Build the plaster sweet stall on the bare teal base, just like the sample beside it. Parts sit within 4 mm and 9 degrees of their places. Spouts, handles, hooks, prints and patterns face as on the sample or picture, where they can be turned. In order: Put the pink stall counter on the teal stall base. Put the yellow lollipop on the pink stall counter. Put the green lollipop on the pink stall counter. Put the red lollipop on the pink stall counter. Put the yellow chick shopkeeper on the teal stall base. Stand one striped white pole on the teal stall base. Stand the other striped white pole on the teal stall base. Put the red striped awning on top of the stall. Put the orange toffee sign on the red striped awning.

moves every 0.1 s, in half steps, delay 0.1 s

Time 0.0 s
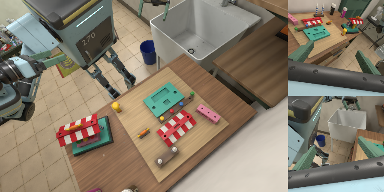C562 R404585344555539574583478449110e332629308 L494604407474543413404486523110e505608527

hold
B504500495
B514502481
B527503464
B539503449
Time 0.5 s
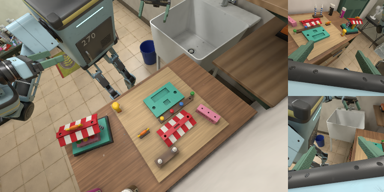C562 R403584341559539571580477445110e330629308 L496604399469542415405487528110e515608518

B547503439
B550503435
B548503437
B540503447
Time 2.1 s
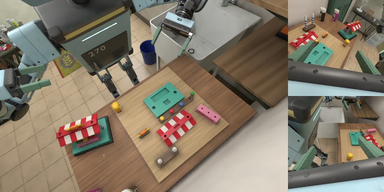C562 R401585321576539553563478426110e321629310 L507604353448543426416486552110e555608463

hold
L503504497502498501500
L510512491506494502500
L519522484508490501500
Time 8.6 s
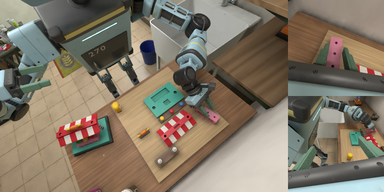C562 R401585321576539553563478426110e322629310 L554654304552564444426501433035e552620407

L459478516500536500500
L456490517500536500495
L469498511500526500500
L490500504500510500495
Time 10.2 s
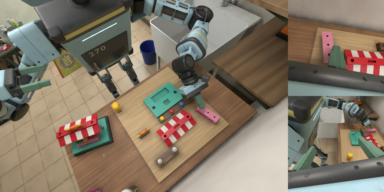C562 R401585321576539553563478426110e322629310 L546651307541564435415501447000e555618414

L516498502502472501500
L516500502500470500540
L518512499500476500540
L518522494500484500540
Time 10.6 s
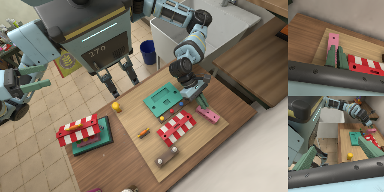C562 R401585321576539553563478426110e322629310 L549651308552564444426501432013e553620409

L511524494500490500539
L506518496
hold
hold
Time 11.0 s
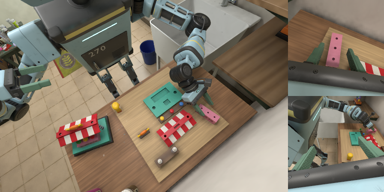C562 R401585321576539553563478426110e322629310 L552655306556564447431501428060e551622407

L500500500
hold
L500502500500500500495
L503506499
L504512495500500500495
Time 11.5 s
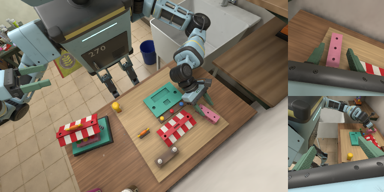C562 R401585321576539553563478426110e322629310 L552656306556564447430501428055e551622407

L508522490
L512530487501500503495
L513532488
L513530488500500500495
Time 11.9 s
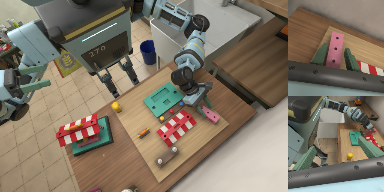C562 R401585321576539553563478426110e322629310 L554660305555565448431501428045e550624406

L508524490
L505516493
L503508497
hold
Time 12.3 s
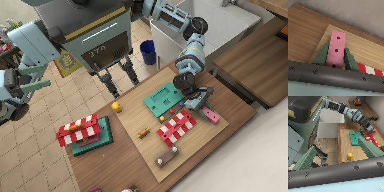C562 R401585321576539553563478426110e322629310 L556665303555565448430501428040e549626405

hold
L500500500500500500495
Le503492499
L500500500500500500495
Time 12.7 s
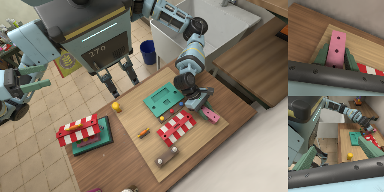C562 R401585321576539553563478426110e322629310 L556665303555565448430501428035e549625405

hold
hold
hold
L500490500
L499478502
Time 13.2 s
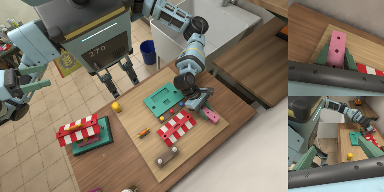C562 R401585321576539553563478426110e322629310 L556665303555565448430501428035e549625405

L495456502500504500500
L488442504500510500500
L477444508500520500500
L466460514500530500500
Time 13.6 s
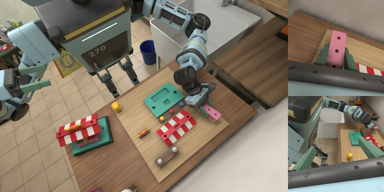C562 R401585321576539553563478426110e322629310 L553654304551565443425501434035e552620407

L458476517498536499500
L456488519498538499500
L456496517500536500500
L456496517499536502500
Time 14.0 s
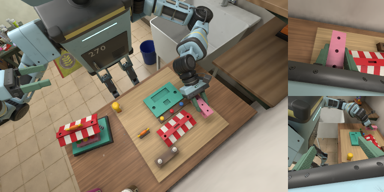C562 R401585321576539553563478426110e322629310 L544651307534565431410501457035e555618416

L456496519500538500500e513480536
L457494519500538500500
L457494519502538501500
L455496520502538501500
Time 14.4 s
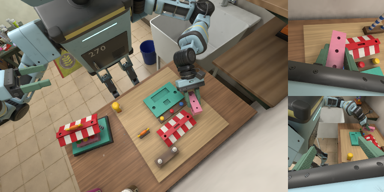C562 R401585321576539553563478426110e322629310 L536650311516565425402501480035e557615422

L455496520500538500500
L457496521499536502500
L456496523499536502500
L456496523500536500500
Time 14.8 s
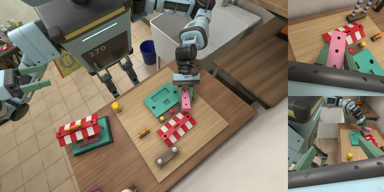C562 R401585321576539553563478426110e322629310 L526649316494565424400500508035e559612428

L456496523500538500500
L456496523500538500500e504480510
L458496524500536500500
L458496524500536500500
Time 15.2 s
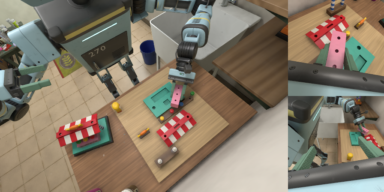C562 R401585321576539553563478426110e322629310 L515648321471565430408500538035e560608432

L455496525500538500500
L455494525500538500500
L457496526500538500500
L457498526500538500500
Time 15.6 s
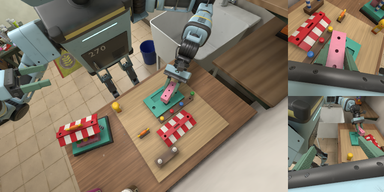C562 R401585321576539553563478426110e322629310 L506648327452565441422500562035e560608431

L457508526500538500500
L462520523500534500500
L473540519500526500500
L482550512500516500500
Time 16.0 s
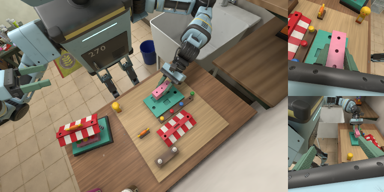C562 R401585321576539553563478426110e322629310 L498650332440565453438500579035e559610430

L491546507502508501500
L497530501
L500514500
hold
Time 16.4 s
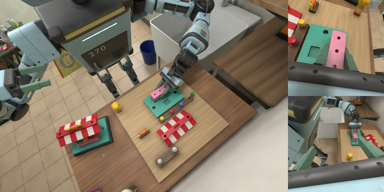C562 R401585321576539553563478426110e322629310 L496659333437565457443499582035e558615428

hold
hold
L501502498499500497500e502492496
L499506497
L498508499
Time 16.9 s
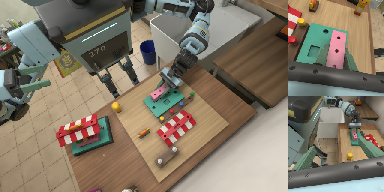C562 R401585321576539553563478426110e322629310 L496660333438565457443500582035e558614428

L500508500
L502508501
L500510500
L500510500
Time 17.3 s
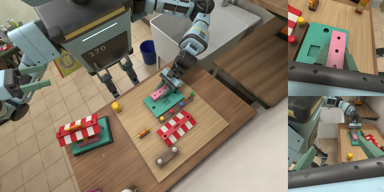C562 R401585321576539553563478426110e322629310 L496661333438565457443500582035e558615428

L500506500
L500502500
L500502500
hold
hold
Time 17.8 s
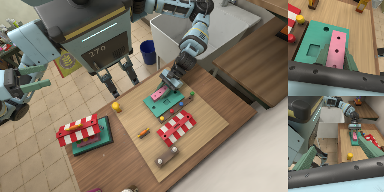C562 R401585321576539553563478426110e322629310 L496663333438565457443500582035e558615428

L500502500500500500518
hold
hold
hold
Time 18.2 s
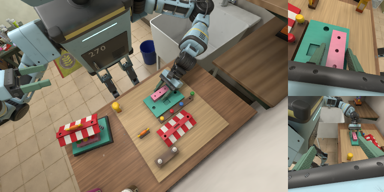C562 R401585321576539553563478426110e322629310 L496663333438565457443500582053e558616428

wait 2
L500490500
L500478500
L499462497
L497450492
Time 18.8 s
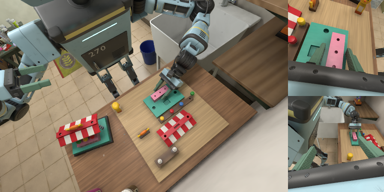C562 R401585321576539553563478426110e322629310 L496658332438565457443500582053e558614428

L492452471499494502500
L487462447498490504500
L482466421497484503500
L479470405496480505500
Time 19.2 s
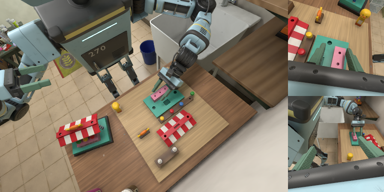C562 R401585321576539553563478426110e322629310 L494650324439564453438500579053e558612423

L476470395496478505500e480490418
L478470396496478505500e476486417
L478468396494478504500e472486420
L478472396494478504500e467490422
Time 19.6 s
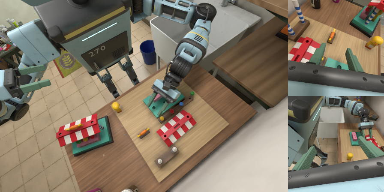C562 R401585321576539553563478426110e322629310 L489643299447560440425499566053e552610401

L480468397492478503500e462488424
L478472400494478504500e457488426
L481476414494482504500e459490438
L486480429495486502500
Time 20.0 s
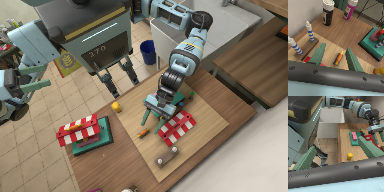C562 R401585321576539553563478426110e322629310 L484636278454556430416500555053e543607385

L494488452497490501500
L497492471497492501500
L499498487
L499500497
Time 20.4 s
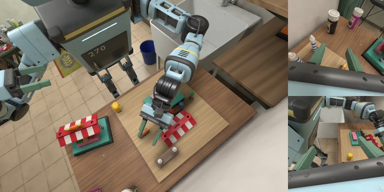C562 R401585321576539553563478426110e322629310 L483634271458554427413500550053e540606380

hold
hold
L504504506503496499500
L510508517503492497500
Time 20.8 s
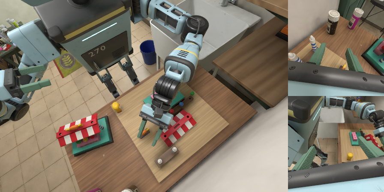C562 R401585321576539553563478426110e322629310 L483635271459555427413500549053e540606380

L516512535506486496500
L523520550510478496500
L530526560513472495500
L535530568515470495492
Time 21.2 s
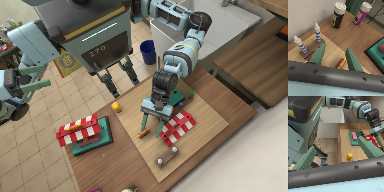C562 R401585321576539553563478426110e322629310 L487638279470560425407501538053e543606385

L535528573514468497500
L535528573514468497500e523504538
L534528570516470498500
L531530567516470498500
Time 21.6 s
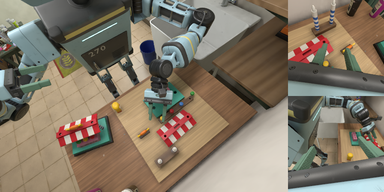C562 R401585321576539553563478426110e322629310 L495645297491569428401500512045e550608395

L525536549513476499500
L516540528509484499500
L509534510504492500500
L503524499
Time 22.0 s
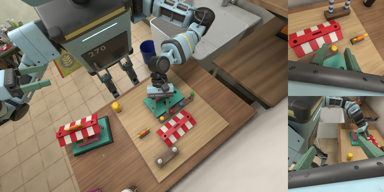C562 R401585321576539553563478426110e322629310 L499652304501573432400501499045e551611398

L500512496
hold
hold
hold
L500504496502500501495
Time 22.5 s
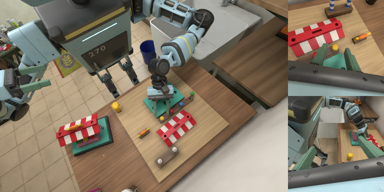C562 R401585321576539553563478426110e322629310 L499654303501574432400501499045e550612398

L500512494
L500522489500498500495
L500532485e492510488
L501532483500500500495e490508487
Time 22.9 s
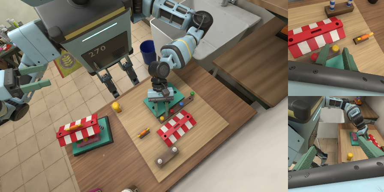C562 R401585321576539553563478426110e321629310 L499658301501574433400500498035e549614396

L501530483
L500522489500500500495
L499518493
hold
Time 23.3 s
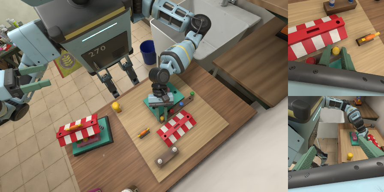C562 R401585321576539553563478426110e322629310 L499663298501574433400500499025e548616395

hold
hold
L502500501500500500495
hold
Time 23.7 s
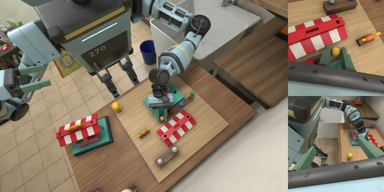C562 R401585321576539553563478426110e322629310 L499664298501574433400500499020e547616395

L500500500500500500495
hold
L500500500500500500495
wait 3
L500492500
L500480500
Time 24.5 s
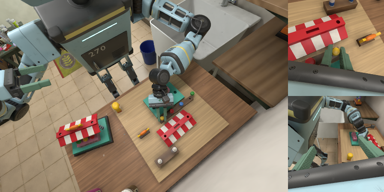C562 R401585321576539553563478426110e322629310 L499664298501574433400500499019e548616395

L500468500
L499460502
L498454510500504500500
L498454525501510498500
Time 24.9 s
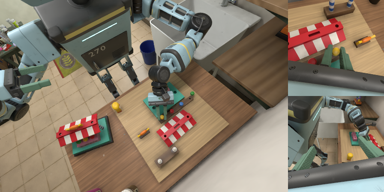C562 R401585321576539553563478426110e322629310 L499657299501574433400500498019e548614395

L499464549501520498500e528470542
L498470573500528500500e537470567
L497476587500534500500e539474585
L495478591500536500500e533474589
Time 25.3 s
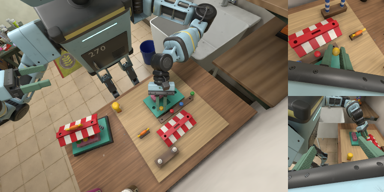C562 R401585321576539553563478426110e322629310 L499648311491574433401501515019e556606408

L495480586500532500500
L497486576502528501500
L498504558502522501500
L498520536500516500500
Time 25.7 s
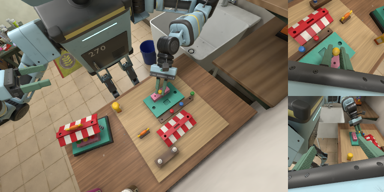C562 R401585321576539553563478426110e322629310 L498645327477574437406501535019e560603422

L499526517
L500522504
L500514500
hold
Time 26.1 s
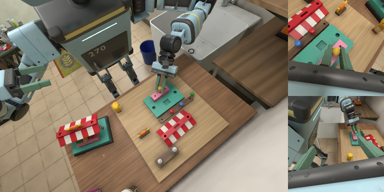C562 R401585321576539553563478426110e322629310 L498650332473574439409501542019e560605427

hold
L500504500
L500510500
L500510500
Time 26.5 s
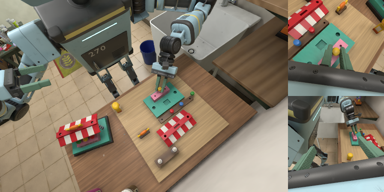C562 R401585321576539553563478426110e322629310 L498650332473574439409501542019e560605427

L500510500
L500510500
L500510500
L500510500
